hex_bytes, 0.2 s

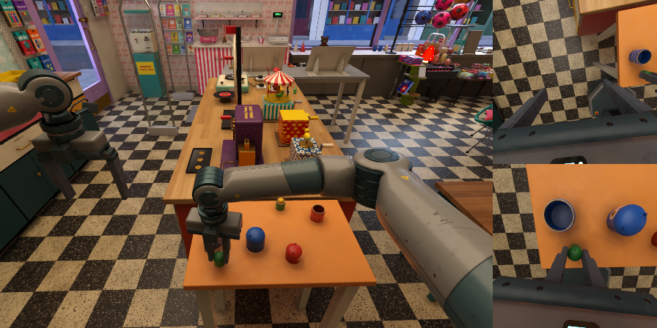R -76 585 377, 0 100 1, 99 0 -15, 32. L -374 398 431, 0 100 0, 100 0 0, 128. Base. Camera 628, 0 58 82, 100 0 0

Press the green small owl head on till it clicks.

9368CC681800800800D60800800800800800800000800800800
